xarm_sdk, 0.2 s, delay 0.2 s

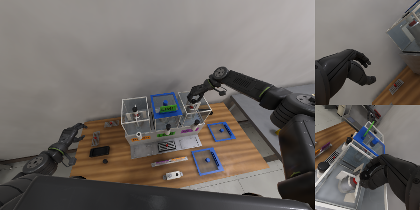R 570 -182 348, -1 0 -100, -7 100 0, 25, tips 14 19 105, 20 57 105, 5 58 105, -8 34 56, -18 33 50. L 335 415 315, 56 0 -83, -83 1 -56, 34, tips 13 -16 105, 20 -62 105, 5 -63 105, -8 -34 55, -18 -33 50. Base. Head 5 52. Camera 129 7 849, 61 5 -79, 8 -100 0
right.set_servo_cartesian([570.5, -181.9, 348.0, 179.9, -0.3, -175.9])
right.set_gripper_position(269)
right.move_thumb(13.7, 19.4, 104.6)
right.move_index(19.9, 57.3, 105.4)
right.move_middle(5.2, 57.7, 105.4)
right.move_ring(-7.9, 34.2, 55.7)
right.move_little(-18.0, 32.7, 49.9)
left.set_servo_cartesian([335.1, 415.0, 315.0, -145.8, 0.5, -90.4])
left.set_gripper_position(361)
left.move_thumb(12.7, -15.7, 104.7)
left.move_index(20.3, -62.2, 105.0)
left.move_middle(5.3, -62.8, 105.5)
left.move_ring(-8.1, -34.0, 55.1)
left.move_little(-18.1, -33.2, 49.7)
base.move(0.0, 0.0, 0.0)
head.move(4.5, 51.8)

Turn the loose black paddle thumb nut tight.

right.set_servo_cartesian([568.4, -182.7, 349.0, 180.0, 0.2, -213.9])
right.set_gripper_position(77)
right.move_thumb(15.4, 48.0, 94.2)
right.move_index(18.7, 44.5, 101.1)
right.move_middle(4.7, 44.6, 99.8)
right.move_ring(-7.9, 34.2, 52.3)
right.move_little(-16.9, 32.7, 47.4)
left.set_servo_cartesian([333.5, 414.4, 315.8, -145.6, 0.4, -90.4])
left.set_gripper_position(366)
left.move_thumb(12.5, -15.4, 104.6)
left.move_middle(5.2, -63.0, 105.5)
left.move_ring(-8.2, -34.1, 54.4)
left.move_little(-17.9, -33.2, 49.7)
base.move(-0.1, 0.0, 0.0)
